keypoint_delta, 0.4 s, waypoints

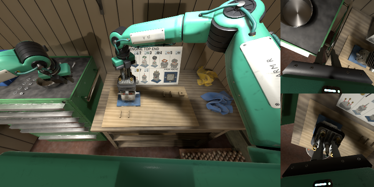R -83 396 464, 0 100 0, 82 0 57, 26. L -378 376 396, -12 91 39, 96 0 29, 23. Base. Head 2 50. Camera 641, 0 77 64, 100 0 0

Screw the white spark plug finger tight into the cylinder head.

R500500500537501481463501520 L500500500 B500500500
